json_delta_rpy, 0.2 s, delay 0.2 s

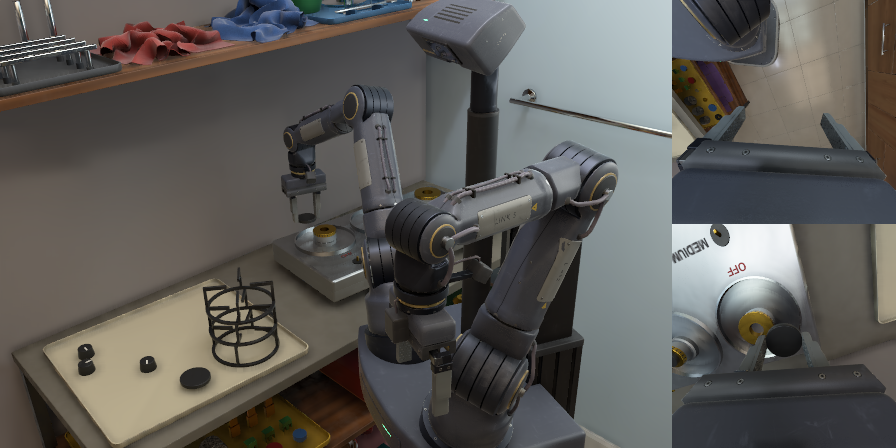R 123 -669 970, 0 0 -100, 100 7 0, 50. L 217 305 1169, 0 0 -100, 0 100 0, 110. Base. Camera 531 1015 1781, -25 -86 -44, -95 30 -5

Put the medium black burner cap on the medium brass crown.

{"right": {"position": {"x": -14.9, "y": 0.4, "z": -8.9}, "rotation": {"roll": 0.0, "pitch": 0.0, "yaw": -0.2}, "grip": 0.37}}
